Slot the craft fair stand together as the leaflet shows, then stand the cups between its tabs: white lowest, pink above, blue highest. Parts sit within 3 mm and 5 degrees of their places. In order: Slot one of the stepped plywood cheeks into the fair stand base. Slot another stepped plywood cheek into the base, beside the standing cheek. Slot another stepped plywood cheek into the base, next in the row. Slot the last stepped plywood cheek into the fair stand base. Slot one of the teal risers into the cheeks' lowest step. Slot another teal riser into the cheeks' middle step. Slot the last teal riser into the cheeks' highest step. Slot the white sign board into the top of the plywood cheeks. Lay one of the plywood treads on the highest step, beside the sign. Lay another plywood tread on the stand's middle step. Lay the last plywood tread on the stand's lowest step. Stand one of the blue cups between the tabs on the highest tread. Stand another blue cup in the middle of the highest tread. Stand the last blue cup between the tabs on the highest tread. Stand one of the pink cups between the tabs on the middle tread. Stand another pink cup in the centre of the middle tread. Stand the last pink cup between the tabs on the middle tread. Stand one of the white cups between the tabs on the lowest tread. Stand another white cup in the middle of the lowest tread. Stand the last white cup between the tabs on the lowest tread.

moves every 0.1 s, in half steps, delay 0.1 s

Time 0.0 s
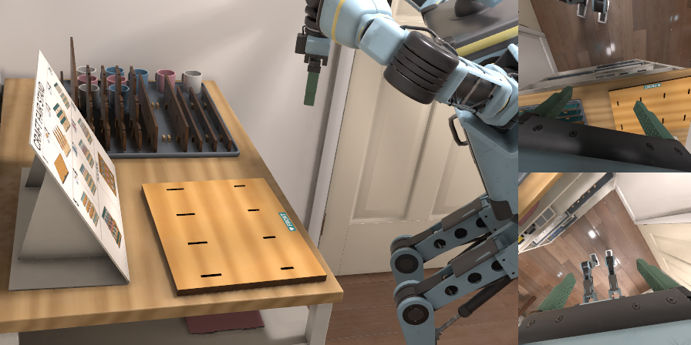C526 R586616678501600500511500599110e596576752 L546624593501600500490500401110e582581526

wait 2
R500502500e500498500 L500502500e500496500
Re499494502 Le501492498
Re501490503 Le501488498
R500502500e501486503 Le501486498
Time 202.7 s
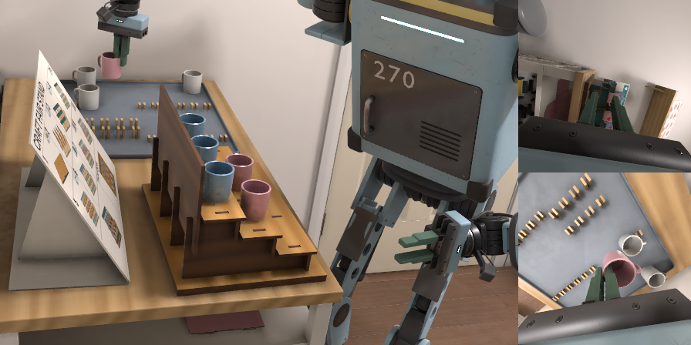C526 R439643657495600501403495522004e508573693 L588662510410500456500400500024e679624481

R575486426499518497500
R574486423499518497500e505498503
R572486420498518499500e500504500
R568486418498518499500e488504492
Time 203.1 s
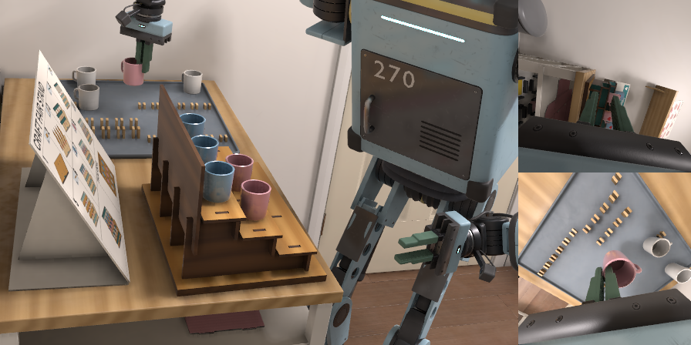C526 R455640641496600502406496535004e510572694 L588663510410500456500400500024e679624481

R563486415499518497500e473504482
R561486410499518497500e463506475
R557484408498518499500e456508467
R555484409499520497500e446510455
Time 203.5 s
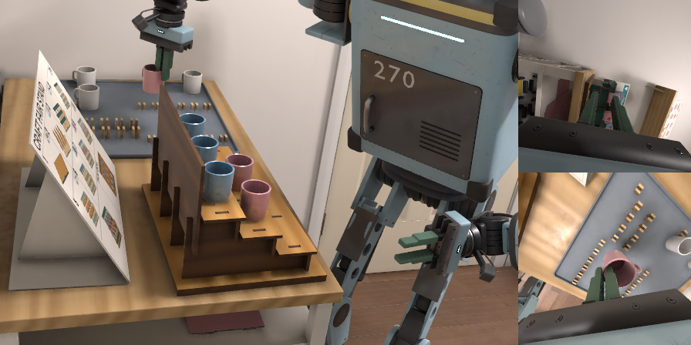C526 R468636623496600502412496548004e503573689 L588663510410500456500400500024e679624481

R552482410501520498500e442512451
R553482408500520500500
R554484406500520500500
R550482409498520499500
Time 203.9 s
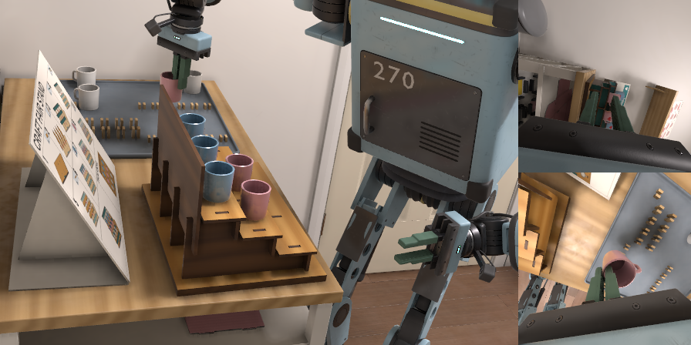C526 R480632603497600503420495560004e489576675 L588663510410500456500400500024e679625481

R553484408499520497500
R552482410499518497500
R553482408500518500500e450506390
R553482408500520500500e458500383
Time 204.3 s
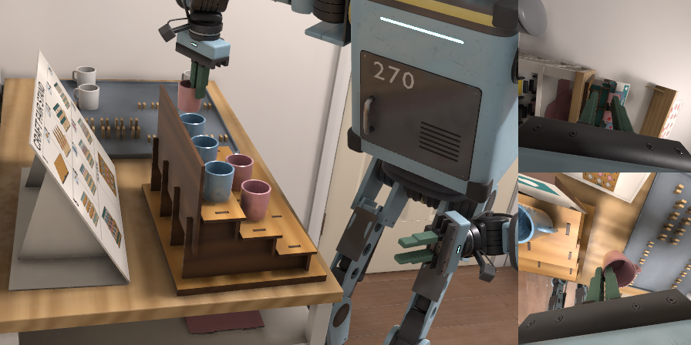C526 R491629584498600504429496571004e477579654 L588663510410500456500400500024e679624481

R553482408500520500500
R552486410500520500500
R551492411498520499500
R543526428498516499500
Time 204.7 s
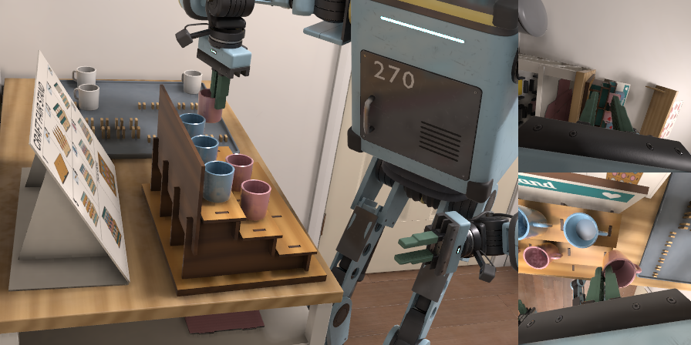C526 R502625564498600505441495580004e472579628 L588663510410500456500400500024e679624481

R531558446500510500500
R515568474500506500500e502526470
R504558493e503518495
R500532500
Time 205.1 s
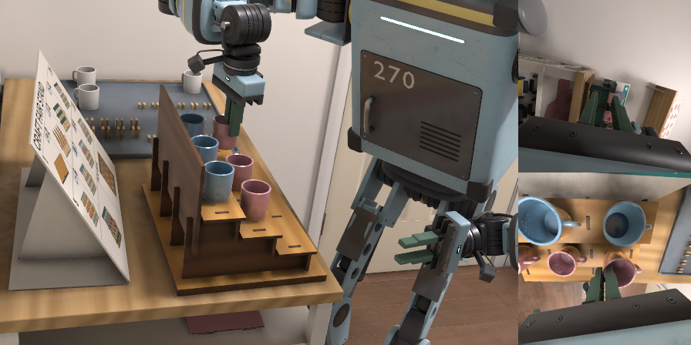C526 R507637554499600505447495585004e472585619 L588663510410500456499400500024e679624481

hold
hold
R499500502
R499500502500498500500
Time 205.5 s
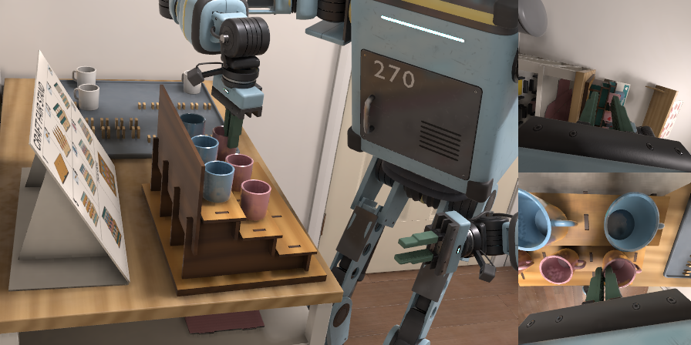C526 R508639554499600504447496585004e472585620 L588663510410500456500400500024e679624481

R502506501500494500500
R502512501500490500500
R502514501500492500500
R500514500500496500500
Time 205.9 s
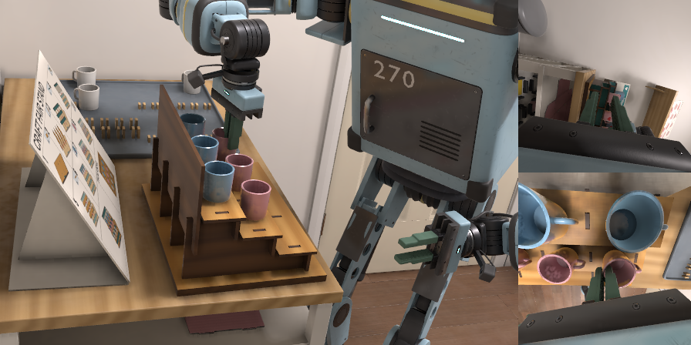C526 R508641554499600504443496582004e472586620 L588663510410500456500400500024e679624481

hold
R500502500
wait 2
R500502500500500500517
hold
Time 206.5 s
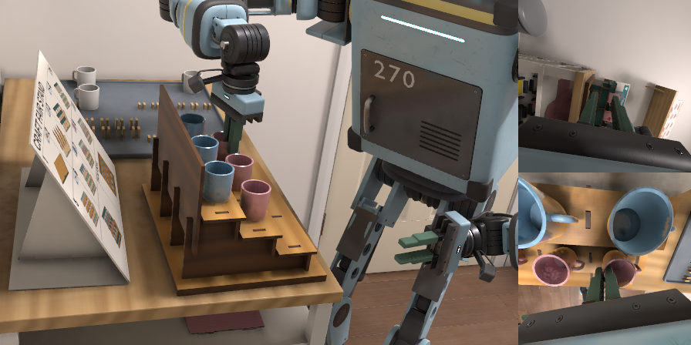C526 R508642555499600504442496581004e472586620 L588663510410500456500400500024e679624481

hold
hold
R500486500
R500462500
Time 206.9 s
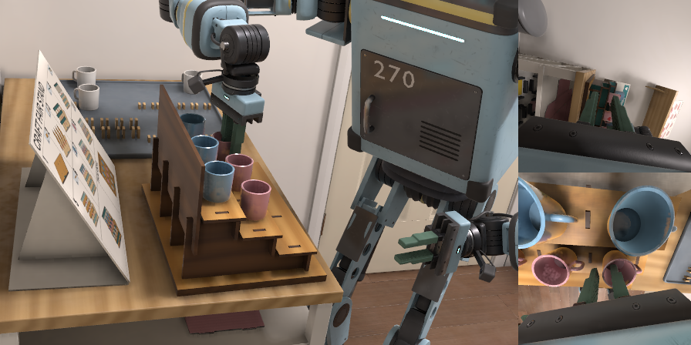C526 R508642555499600504442496581021e472586620 L588663510410500456500400500024e679624481

R492446512500496500500
R475444532500490500500
R454464555500486500500
R439492572500482500500
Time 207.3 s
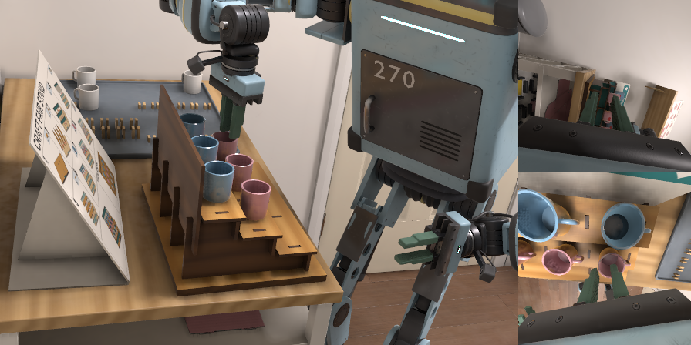C526 R504632559498600504438496578021e472581629 L588663510410500456500400500024e679624481

R435514581502480501500
R432520582502478501500
R432520582500478500500
R431520584500478500500
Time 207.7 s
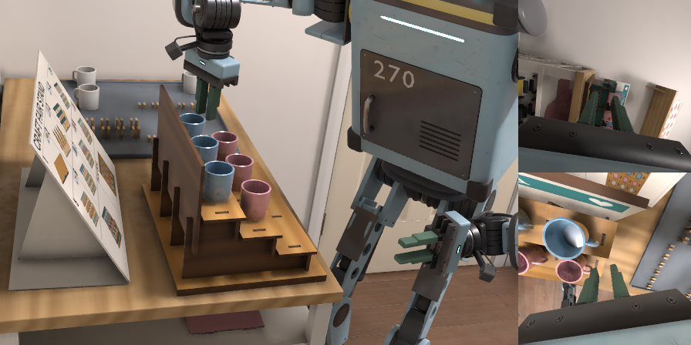C526 R490634576498600504427496568021e477580652 L588663510410500456500400500024e679624481

R433520585500478500500
R431520584501478503500
R432518582501478503500
R434520583500478500500
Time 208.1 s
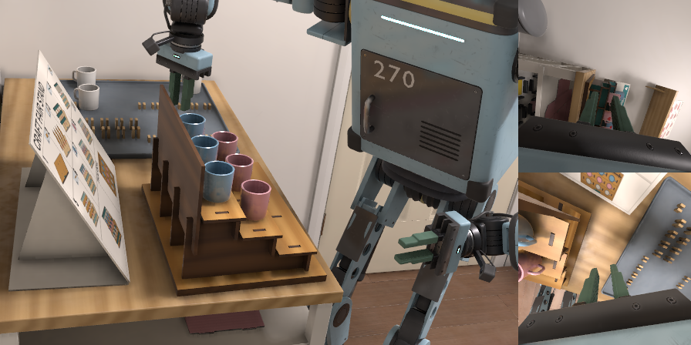C526 R475638594497600503417496555021e486577671 L588663510410500456500400500024e679624481

R434520583500478500500e539490555
R433520585500478500500e540494549
R435518581499478502500
R434518583501478503500
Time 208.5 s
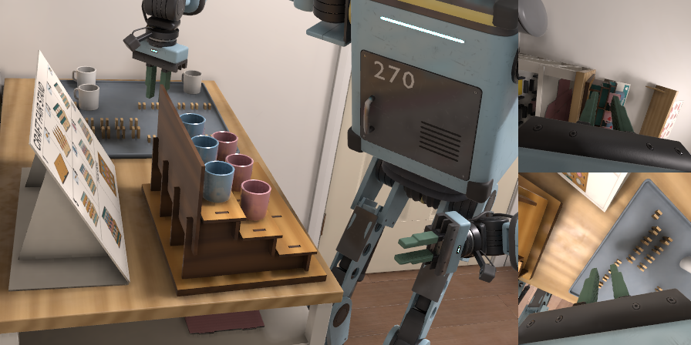C526 R461643612497600501409497541021e495575681 L588663510410500456500400500024e679624481

R434520583502478501500
R434520583500478500500
R434518583500478500500
R434518583502478501500e509504509
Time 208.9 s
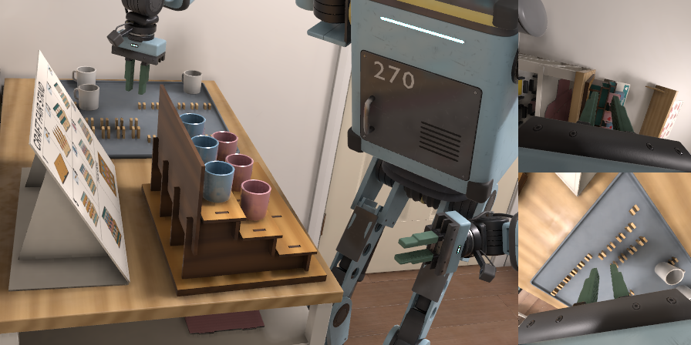C526 R447647630497600500403497526021e498573685 L588663510410500456500400500024e679624481

R435520581502478501500
R432520582499478502500
R435520581500478500500
R435518581502478501500
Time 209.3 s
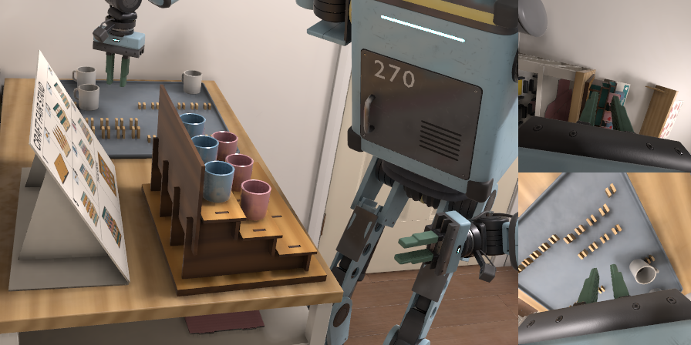C526 R432651648497600499401497510021e497574684 L588663510410500456500400500024e679624481

R445520571502482501500
R460524549499486502500
R478518527499492502500
R492508512
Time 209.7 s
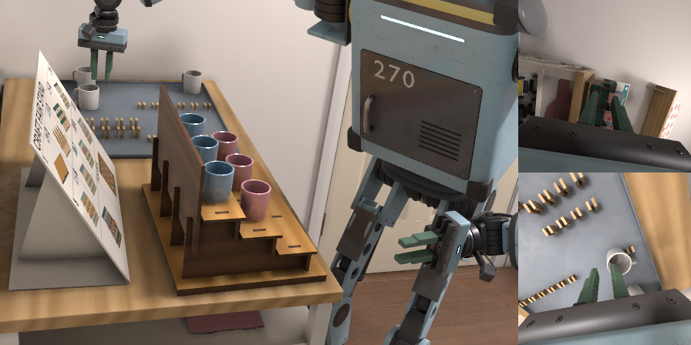C526 R422656661497600498400496497021e493576680 L588663510410500456500400500024e679624481

hold
hold
hold
hold
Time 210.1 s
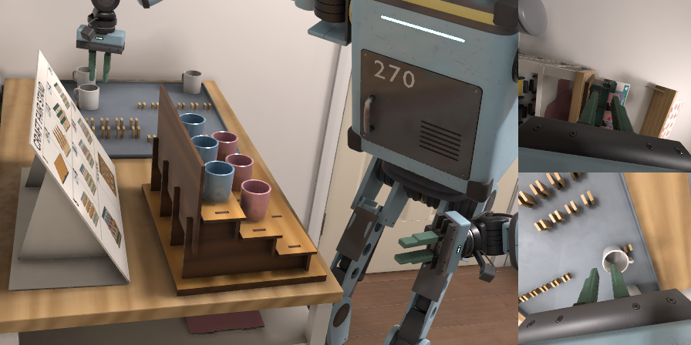C526 R421656662496600499400496497021e493576680 L588663510410500456500400500024e679624481

R498508499500506500500
R499518497500510500500
R499528497500510500500
R498536499500508500500
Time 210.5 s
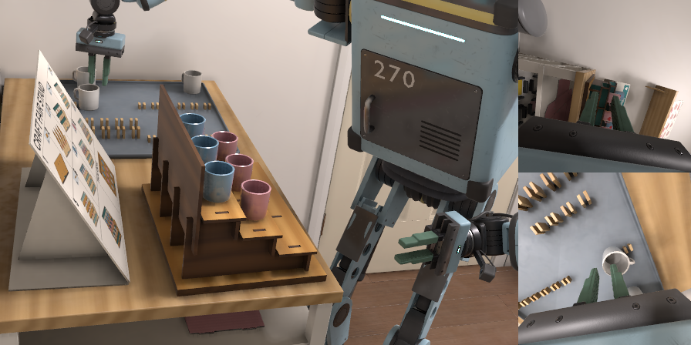C526 R421660661496600499400496503021e492576679 L588663510410500456500400500024e679624481

R500538500
R500534500
R500518500
R500506500
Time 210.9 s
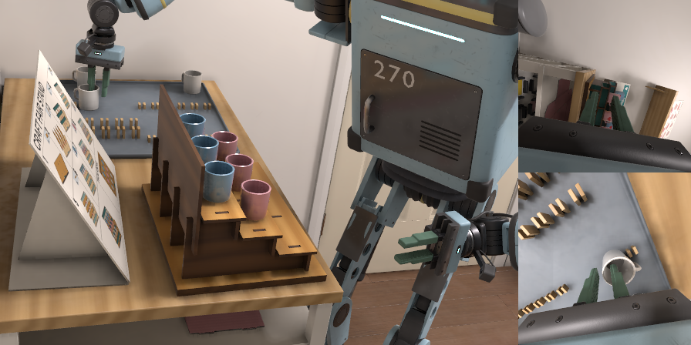C526 R421667662496600499400496505021e490578676 L588663510410500456500400500024e679624481

hold
R500500500500500500478
hold
hold
